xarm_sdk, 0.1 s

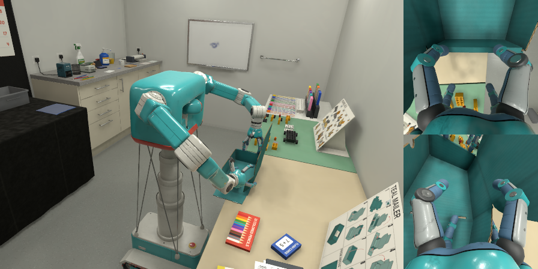R 435 -77 836, 32 90 -29, 88 -39 -27, 100, tips 0 -57 123, 56 0 123, 0 56 123, -47 0 125. L 424 187 861, 1 -2 -100, -75 -66 1, 101, tips 0 57 123, 56 0 122, 0 -57 123, -56 0 123. Base. Camera 544 -1134 1511, -28 87 -41, 94 33 5
right.set_servo_cartesian([434.5, -77.1, 835.6, -137.2, -66.5, 25.4])
right.set_gripper_position(673)
right.move_thumb(0.0, -57.1, 123.4)
right.move_index(56.5, 0.0, 123.5)
right.move_middle(0.0, 56.1, 123.1)
right.move_ring(-47.3, 0.0, 125.4)
left.set_servo_cartesian([423.7, 187.4, 860.7, 179.5, -1.2, -48.9])
left.set_gripper_position(680)
left.move_thumb(0.0, 57.3, 122.8)
left.move_index(56.0, 0.0, 122.5)
left.move_middle(0.0, -56.9, 123.2)
left.move_ring(-56.4, 0.0, 123.4)
base.move(0.0, 0.0, 0.0)

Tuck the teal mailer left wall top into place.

right.set_servo_cartesian([432.0, -84.4, 824.2, -138.6, -65.0, 26.7])
right.set_gripper_position(676)
right.move_thumb(0.0, -57.2, 123.4)
right.move_index(56.8, 0.0, 123.5)
right.move_middle(0.0, 56.0, 123.0)
right.move_ring(-95.0, 0.0, 106.3)
left.set_servo_cartesian([423.9, 189.2, 848.6, 180.4, 0.6, -48.4])
left.set_gripper_position(675)
left.move_thumb(0.0, 56.7, 123.4)
left.move_index(58.0, 0.0, 123.5)
left.move_middle(0.0, -56.7, 123.3)
left.move_ring(-56.5, 0.0, 123.3)
